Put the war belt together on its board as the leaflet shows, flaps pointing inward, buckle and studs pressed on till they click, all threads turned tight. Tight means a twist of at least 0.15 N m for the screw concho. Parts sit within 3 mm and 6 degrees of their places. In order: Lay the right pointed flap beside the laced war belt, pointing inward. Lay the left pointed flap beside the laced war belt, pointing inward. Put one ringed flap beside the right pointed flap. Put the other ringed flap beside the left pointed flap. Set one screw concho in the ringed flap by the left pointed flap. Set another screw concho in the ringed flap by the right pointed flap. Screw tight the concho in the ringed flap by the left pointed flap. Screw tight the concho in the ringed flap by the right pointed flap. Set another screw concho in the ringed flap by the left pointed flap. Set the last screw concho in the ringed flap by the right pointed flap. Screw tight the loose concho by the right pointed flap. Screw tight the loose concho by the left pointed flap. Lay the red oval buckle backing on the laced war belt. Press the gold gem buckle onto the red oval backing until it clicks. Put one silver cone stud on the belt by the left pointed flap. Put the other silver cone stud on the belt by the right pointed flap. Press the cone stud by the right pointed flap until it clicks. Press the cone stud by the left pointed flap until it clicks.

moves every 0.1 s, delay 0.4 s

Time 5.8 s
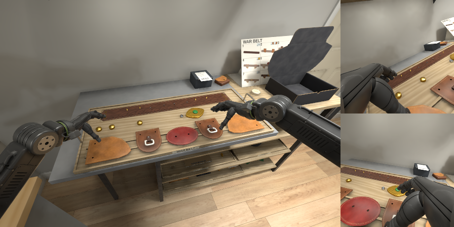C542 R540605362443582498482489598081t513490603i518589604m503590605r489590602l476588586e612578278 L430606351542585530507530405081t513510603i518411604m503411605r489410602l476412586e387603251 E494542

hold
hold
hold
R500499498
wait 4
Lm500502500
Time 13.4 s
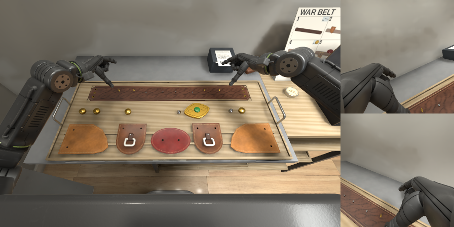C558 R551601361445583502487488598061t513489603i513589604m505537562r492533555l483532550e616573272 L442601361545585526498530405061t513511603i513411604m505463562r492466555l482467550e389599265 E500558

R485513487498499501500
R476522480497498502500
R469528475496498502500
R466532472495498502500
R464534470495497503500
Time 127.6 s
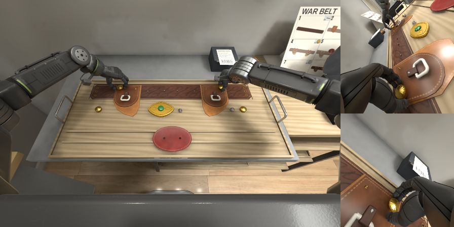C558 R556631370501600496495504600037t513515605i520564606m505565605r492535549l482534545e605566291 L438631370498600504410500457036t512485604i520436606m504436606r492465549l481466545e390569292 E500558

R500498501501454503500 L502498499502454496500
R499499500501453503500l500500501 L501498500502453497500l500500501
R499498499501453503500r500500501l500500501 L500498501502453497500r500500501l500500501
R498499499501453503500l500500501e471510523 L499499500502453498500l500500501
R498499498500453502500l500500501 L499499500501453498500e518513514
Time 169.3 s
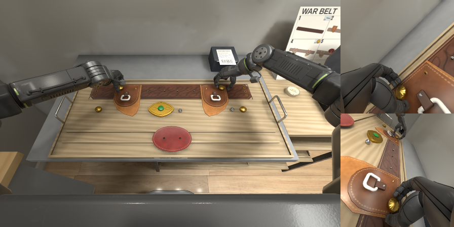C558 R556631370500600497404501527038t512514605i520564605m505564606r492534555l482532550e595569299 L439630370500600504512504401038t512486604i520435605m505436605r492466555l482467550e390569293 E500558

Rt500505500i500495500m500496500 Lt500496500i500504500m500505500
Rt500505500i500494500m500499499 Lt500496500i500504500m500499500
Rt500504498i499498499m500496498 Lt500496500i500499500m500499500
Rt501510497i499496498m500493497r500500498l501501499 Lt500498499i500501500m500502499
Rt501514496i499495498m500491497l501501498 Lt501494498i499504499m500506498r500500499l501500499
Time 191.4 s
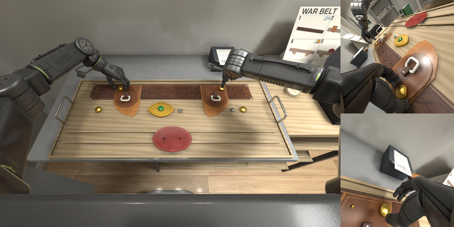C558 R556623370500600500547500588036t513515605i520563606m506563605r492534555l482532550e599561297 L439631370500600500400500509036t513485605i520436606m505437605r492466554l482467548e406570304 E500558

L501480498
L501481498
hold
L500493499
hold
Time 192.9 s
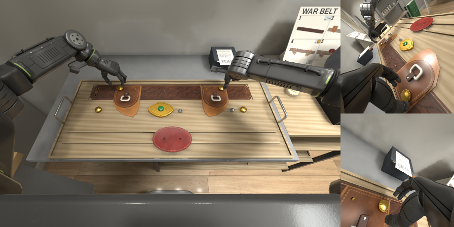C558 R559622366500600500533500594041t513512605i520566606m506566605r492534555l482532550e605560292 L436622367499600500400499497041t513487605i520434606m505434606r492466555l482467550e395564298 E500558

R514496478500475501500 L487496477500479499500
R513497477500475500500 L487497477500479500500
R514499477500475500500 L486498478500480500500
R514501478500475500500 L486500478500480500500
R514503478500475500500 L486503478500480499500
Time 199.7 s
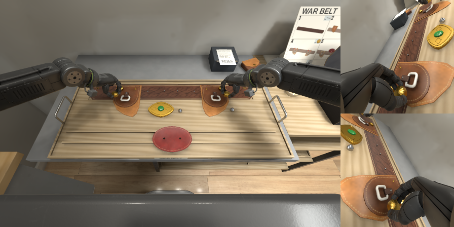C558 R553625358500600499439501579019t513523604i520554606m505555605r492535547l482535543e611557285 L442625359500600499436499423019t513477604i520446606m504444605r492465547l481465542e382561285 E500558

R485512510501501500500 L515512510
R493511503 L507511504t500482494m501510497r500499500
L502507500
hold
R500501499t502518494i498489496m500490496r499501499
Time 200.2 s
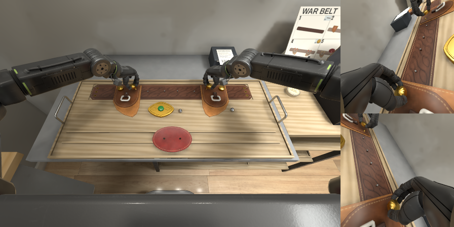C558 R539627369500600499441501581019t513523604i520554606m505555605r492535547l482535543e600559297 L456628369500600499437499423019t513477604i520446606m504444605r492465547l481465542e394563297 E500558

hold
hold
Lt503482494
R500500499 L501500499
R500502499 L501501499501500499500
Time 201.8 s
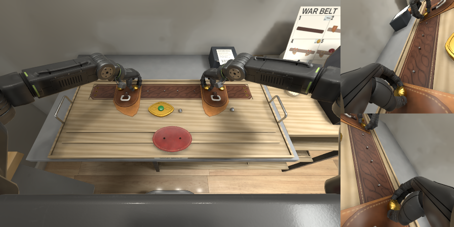C558 R538631370500600500442500581019t513522604i520553605m505555605r491536547l482535543e598561298 L457631370500600500437500423019t512477604i520447605m505444606r492464547l481465542e395565298 E500558

R501500499500523500500m500493497 L500500498500523500500m500508497
R501500499501523500500i498492498e494504504 L500500498500523500500t501484495
R501500499501523500500 L500500498500523500500
R501500499501523500500 L500500498500523500500
R501500500500523500500 L501500498500523500500
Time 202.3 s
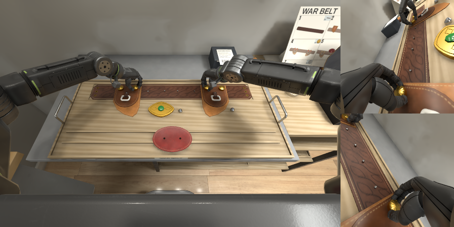C558 R538631370500600499463501593019t512522604i520553605m506555605r491536547l482535543e598562298 L457631370500600500420500441019t514477604i520446605m505445605r492464547l481465542e396567298 E500558

R501500500500523500500 L501499498500523500500
R501500500500523499500 L501499499500523500500
R501500499500523499500 L501499499500523500500
R501500499500523499500 L501500499500523500500
R501500499500523500500 L500500499500523500500
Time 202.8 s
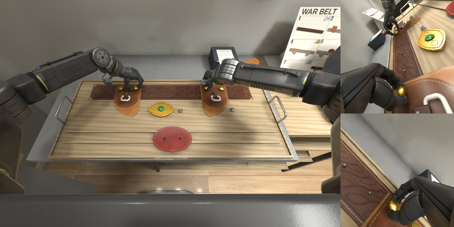C558 R538631370500600500495500600020t512522604i519553606m506555605r491536547l482535543e596565300 L457631370500600500405500470019t514477604i520446605m505444605r492464547l481465542e401571301 E500558

R501500499500523500500e485502510 L500499498500523500500
R501500499500522500500t502512497i499493498m499495498 L501499498500521500500t500488497i499506498m500506498e524498514
R501499499t501504499i500498499m500498499 L501499498500514500500t500496499i500502499m500502499
R501499499500505500500t500499500i500501500m500501500e494496505 L501498499500505500500t500501500i500499500m500499500
R502498498498494500500t500499500i500502500 L500498499503494500500t500501500i500498500
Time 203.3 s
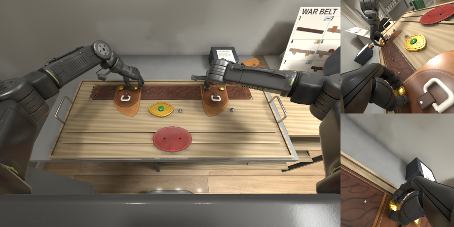C558 R538631370500600500528500596019t512522604i519553606m506555605r491536547l482535543e591567303 L457631370501600500400501502019t514477604i520446605m505445605r492464547l481465542e409572305 E500558

R502498498497484500500t500499500i499502500m500502500 L500498499505484500500t500501500i500498500m500498500
R501498498497472500500t500498500i500502500m500503500 L500498499505472500500t500501500i500497500m500497500
R500498498498463501500t499495500i500507500m500506500r500499501l500500501 L500498499503463499500t500505500i500494500m500494500r500501501l500500501
R500498498499456502500t500493500i500511500m500507501l500499503 L500498499501457498500t499507500i500492500m500493500r500502503l501502502e471491483
R500498499500454502500t500496500i500508500r500498505 L500498498501455498500t499505500r500501505l500501503
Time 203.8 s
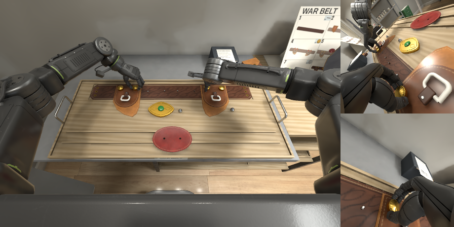C558 R539631370500600498533502594024t513519605i520556606m506556605r491536547l482535543e590565303 L457631370501600502400500507024t514480605i520444605m505443605r492464547l481465542e409571305 E500558

R501499499500453502500i500503500r500499503l501498504 L500499498501454497500r500501504l501501505
R501499499501453502500m499501500r500499506l501499503e507488497 L501499498500454497500t499501500l500501504
R501498500501453503500l500500502 L501499498500454496500r500500502
R501497501501454503500l500500501 L502498498500454496500r500500502l500501502
R501497502501454503500r500500502l500500501 L502498499501454497500
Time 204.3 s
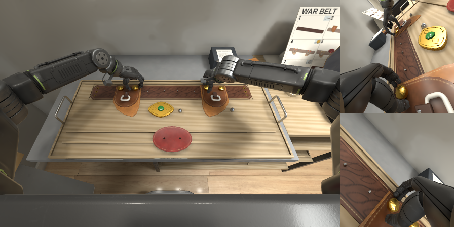C558 R539631369501600495476505597039t513514605i520566606m506564606r491534551l482534546e597562299 L456631370498600504413500451038t513486605i520436605m505436605r492466551l482466546e397567299 E500558

R500497501501454503500 L501498500501453497500r500500502
R499498500501453503500l501500501 L500498501502453498500
R499498499501453504500 L500498500502452498500r500500502l500499501
R499499499501453504500 L500498500501452498500e520514511
R499499498501454503500t500503500i500496500m500497500 L500499500500454498500t500497500i500502500m500503500
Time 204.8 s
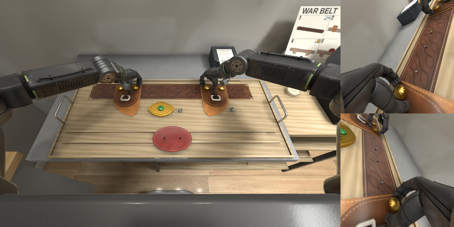C558 R539631370502600495422504562038t513514605i520565606m505564605r491534555l482533549e596562300 L456631370500600503460502408039t513486605i520435605m505436605r492466554l482468549e394566297 E500558

R498500498502460502500t500505500i500494500m500495500 L500501500498460499500t500495500i500505500m500505500e526506516
R499502498504468501500t500505500i500494500m500495500 L500503499495468500500t500495500m500505500e525499517
R499502498503480500500t500505500i500493500m500495500 L500502499495479501500t500495500i500505500m500505500e519491515
Rt500505500i500493500m500495500 L500501499497489501500t500495500i500504500m500505500
R500500498501496499500i500498500m500495500 Lt500495500i500504500m500505500e507491507
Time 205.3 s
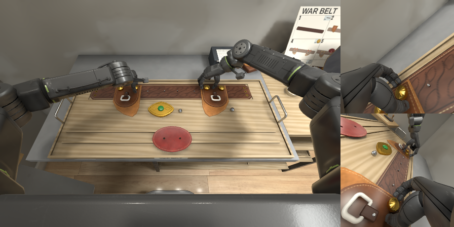C558 R539631370500600497400500503033t513516605i520562606m505562605r491534556l482533550e585569305 L457631370501600503523503403034t513484605i520437605m505438605r492466556l482467550e401572301 E500558

R500499498501500500500t500505500i500499499m500500499 L499499499500500500500t500495500i500505500m500501500
R501500499501509500500t500502499i500495499m500498499 L500499498500510500500t500500499i500505500
R501500499500520500500t500508498i499491498m500495498r500500499 L500500498500519500500t500495499i500501500m500503499r500500499e490492496
R501499498500527500500t501513496i499489497m500492497r500500497l500500498 L500500498500527500500t500489497i499503499m500506498r500500498l501500498
R501499498500530500500t501515496i498489497m500492498e525494487 L500499498500530500500t501485496i499506498m500508497r500500497e485497491
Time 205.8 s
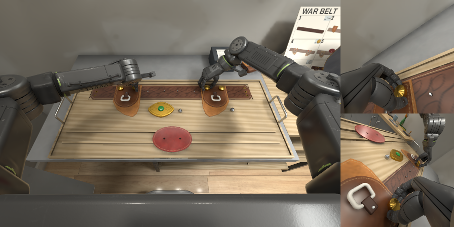C558 R539632370500600500401500485023t513521605i520557606m505557606r491534556l482533550e582570307 L457632370501600500540500408023t513479605i520443605m505443606r492466556l482467550e406569304 E500558

R501499499500531500500t503514496l501500498 L500499499500531500500i499507498
R501499499500532501500r500500498l501500498 L500499499500531500500t501486496i499508497m500508497r500500498l500500498
R501499499501532501500t504514496r500500498 L500499499500532499500r500500498
R501499498501532501500r500500498l500500498 L500499499501531499500r500500498l500500498
R501499498500532500500 L501499499501531499500r500500498l501500498
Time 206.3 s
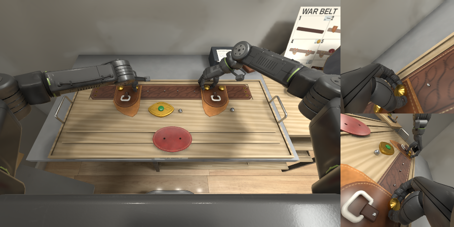C558 R539632370501600500402501518020t511523604i521556606m505556605r491534553l482533548e591568302 L457632370500600499507499400021t513477604i520443606m505444605r492466553l482467548e400567301 E500558

R501499498500532500500i498489497r500500498l500500498e508482498 L501499499500531500500
R500499498500532500500 L501499499500532500500r500500498l500500498
R501499498501531501500 L501499498500532500500
R500499498501531501500r500501498l500501499 L501498499501531499500
R500499498500531501500 L500498499501531499500t501486496r500499498l500499499
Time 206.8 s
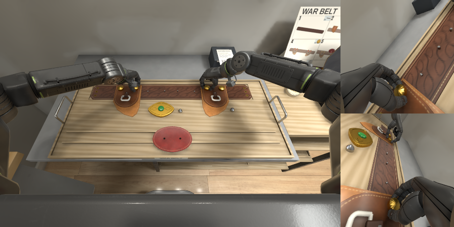C558 R539632370501600499420501560020t512523604i520556606m505555605r492533551l482533545e597564299 L457632370500600499463499407021t513477604i520444605m505444605r492466551l483467546e396564299 E500558

R500499498500532501500 L501498499501531499500
R500499499500532500500 L501499499501531499500
R500499499501532500500 L501499499501532499500e511511505
R500499499501532500500 L501499498501532499500r499499499l500499499
R500499499501532500500 L501498499500532500500
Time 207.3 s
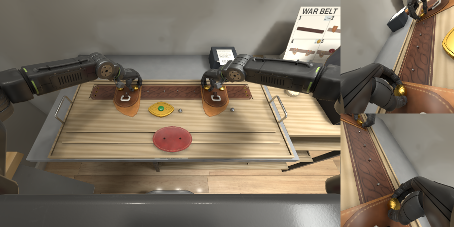C558 R539632370500600499453501588020t513523604i520556606m505555605r492534548l482534543e598560298 L456632370500600499427499432021t513477604i520444605m506444605r492466548l482466544e396564299 E500558

R501499499500532500500e487505509 L501498499500532500500
R500499499500531500500 L501498498500532500500
R500499499500531500500t503510498i499492498m500497499r500501499l500501499 L501499498501532499500
R500499499500531500500 L501499498501532499500e531502517
R500499498500530500500t503511497 L501499498500530500500
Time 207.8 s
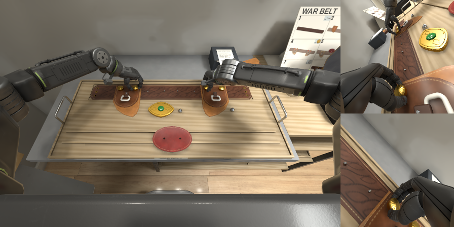C558 R539632370500600500497500600020t513523604i520555606m505555605r492534548l482534543e596563300 L456632370500600499405500470021t513477604i520444605m506445605r491465547l482465543e401568302 E500558

R500499498500522499500t503514496i498491497m500496498r500501499 L501498498500521500500
Rt503515496i498490497m500495498
Rt502513496i498491497m500496498
Rt502511497i498492498m500497499
hold
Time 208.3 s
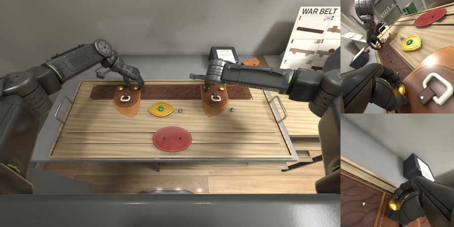C558 R539632370500600500537501593020t513522604i521555606m505555605r492535547l482535543e589566304 L456632370501600499401501512021t513477604i520444605m505445605r491465547l482465543e412570307 E500558

Rm500497499
Rt501506499i500496499m500498499 Lt500493498i500503499m500503499
R500498499500498500500t499500500i501500500m500499500 L501498498500499500500t500499500i500500501m500501500
R500497499499494501500t500499500i500501500m500501500 L500497498502495500500t500501500i500499500m500499500
R500496499498487501500t500498500i500501500m500502500 L500496498504487500500t500501500i500498500m500498500
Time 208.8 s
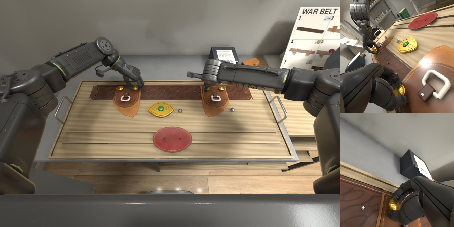C558 R539632369501600499541500591021t513522604i520556606m505555605r492536547l482535542e588566304 L456632370501600499401501515021t513478604i520444605m505445605r491465547l482465543e413570308 E500558

R501496499497477501500t500498500i499502500m500502500 L500496498505477500500t500501500i500497500m500497500
R500496499498467501500t500497500i500503500m500503500 L500496498504467499500t500502500i500497500m500497500
R500498499499459501500t500493500i500508500m500507500r500500502l500499503e518491489 L500497498502460498500t500507500i500494500m500493500r500500502l500502502e468490482
R501498499500456502500t500495500i500506499r500499503 L500498498501456498500r500501503l501502503
R502499499500454502500m500505500r500498506l501498505 L500499498501454498500t500504500r500501506l501502505
R501499499500454502500r500499503l500499502 L501499498501454497500
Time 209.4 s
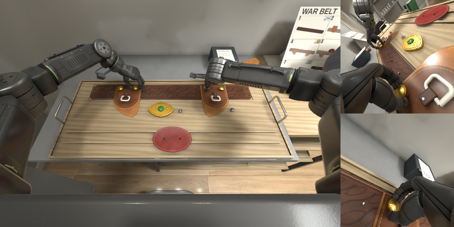C558 R539631370500600496520504598027t513519605i520559606m505558605r492536547l482535542e592564302 L456631370499600503400500493027t513481605i520441605m506442605r491465547l482465543e405569304 E500558

R501498499501454502500 L502498498501454496500
R501498500501454503500r500500502l500500501 L502498497500454496500r500500502l500500501
R501498501501454503500 L502498498500454496500r500500502l500500502
R500498501501454503500 L501498499501454497500
R500499500501454503500r500500502l500500501 L501498500502453497500e507514503
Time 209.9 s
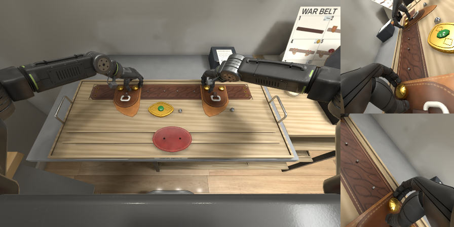C558 R539631369501600495457505590038t513514605i520565605m505565605r492534552l482533547e598561299 L456631370498600504424501435038t513486605i520436605m506436605r491466553l482467548e395561299 E500558

R499498499501453503500l500500501 L500498501502452497500r500500501
R499498499501453503500l500500501 L500498501502452498500
R499498499500453503500r500500501l501500501 L500499500501453498500e521512513
R499500498501457502500t500505500i500495500m500495500l501500501 L500500500499457499500t500494500i500504500m500505500
R499502498503463502500 L500501500496463500500
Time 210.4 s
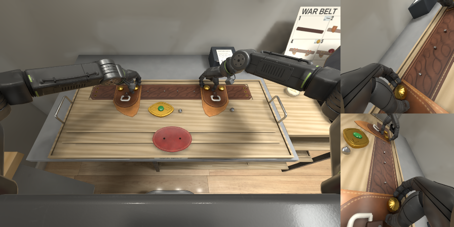C558 R539631370501600496411503546038t513514605i520565605m505565605r492534554l482533548e594566300 L457631370500600503479503402038t513486605i520436605m506436605r491466555l482467550e396563299 E500558

R499502498504474501500t500505500i500495500m500495500l500500501 L500502500495473500500i500504500m500505500e523499515
R499501498503485500500t500505500i500496500m500495500 L500501499t499495500i500504500m500505500
Rt500504500i500496500m500495500 L499500498498493501500t499495500i500504500m500505500
R500499498t500504500i500496500m500495500 L499500498t500495500i500504500m500505500e505495504
R500499498500505499500t500505500i500495500m500499500e502497500 L499500498499504501500t500500499i500504501m500501500
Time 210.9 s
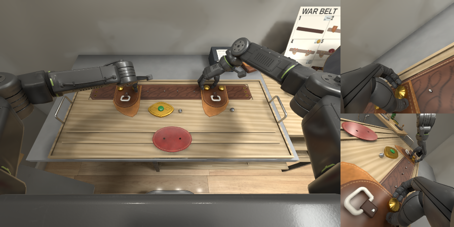C558 R539631370499600499400499491029t513518605i520560605m505560605r492534555l482533550e583570306 L457631370501600501535501406029t513481605i520440605m506440605r491466555l482467550e404567304 E500558

R500499498500515500500t500504499i499499500m500498499 L500500499500515500500i500502500
R501499498500524500500t501510497i499497499m500495498r500500498l500500498 L500500499500524500500t500493498m499504498
R501500498500529500500t502513496i499495498m500493497 L500499498500529500500t500486497i499503498m499507497r500500498l500500498
R500499498500530500500t502514496i499493498m500492497r500500497l501500498 L500499498500531500500t501482496i499505498m500508497l501500498
R500499499500531501500l501500498e521492488 L499499499500531499500t500484496r500500498
